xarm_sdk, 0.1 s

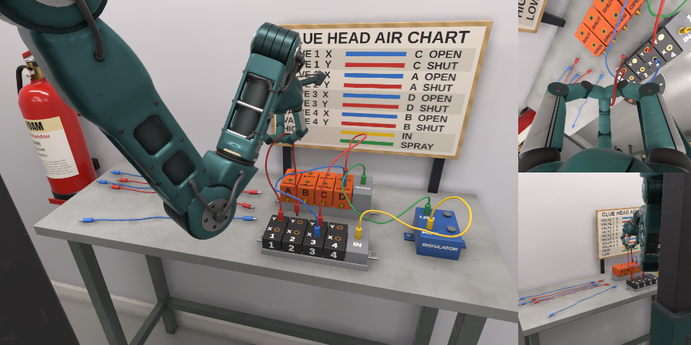R 461 -98 228, 22 8 -97, -93 -27 -24, 0, tips 0 -8 137, 6 4 138, -6 3 138. Base. Camera -189 -326 534, 80 35 -48, 37 -93 -5
arm.set_servo_cartesian([461.2, -98.3, 228.3, -166.3, 0.8, -73.4])
arm.set_gripper_position(0)
arm.move_thumb(0.0, -7.5, 136.9)
arm.move_index(6.5, 3.7, 137.6)
arm.move_middle(-5.9, 3.4, 138.1)
base.move(0.0, 0.0, 0.0)

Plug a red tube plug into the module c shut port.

arm.set_servo_cartesian([456.5, -107.1, 226.6, -166.3, 2.4, -79.9])
arm.move_thumb(0.0, -3.1, 134.2)
arm.move_index(-0.4, -0.6, 132.1)
arm.move_middle(1.6, -1.3, 132.3)
